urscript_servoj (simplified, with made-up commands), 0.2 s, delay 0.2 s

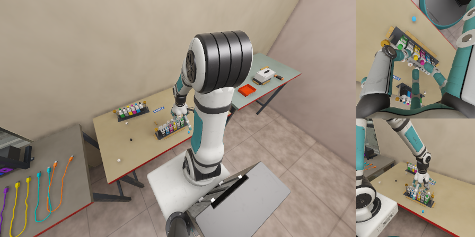R joints 20 9 134 1 37 -95, 407 -120 182, 1 1 -100, 25 97 1, 40, tips 0 -29 147, 112 -37 129, 16 23 147, -16 22 147, -113 -37 129. Torso joints 785. Base. Camera 2 148 861, 49 -31 -82, -53 -85 0
servoj([0.3415, 0.1579, 2.3436, 0.0141, 0.6373, -1.6664])
rq_move(190)
set_thumb([0.000, -0.029, 0.147])
set_index([0.112, -0.037, 0.129])
set_middle([0.016, 0.023, 0.147])
set_ring([-0.016, 0.022, 0.147])
set_little([-0.113, -0.037, 0.129])
set_torso([0.785])
set_base([0.000, 0.000, 0.0000])

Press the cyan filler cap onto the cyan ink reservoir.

servoj([0.5275, 0.2435, 2.4322, -0.0051, 0.4647, -1.8993])
rq_move(191)
set_index([0.112, -0.036, 0.129])
set_middle([0.017, 0.023, 0.147])
set_ring([-0.016, 0.023, 0.147])
set_base([0.000, 0.000, 0.0004])
